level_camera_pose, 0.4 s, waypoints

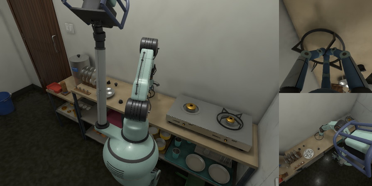R 85 834 1204, -3 99 15, -90 4 -44, 0, tips 0 -8 146, 6 5 144, -4 5 145. Base. Camera 917, 1 58 81, 100 -1 0
R521708551497599515410504456000t500500500i500500500m500500500 B500500500

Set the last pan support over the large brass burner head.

R529696544499599515404503473047t500533473i466478463m535476458
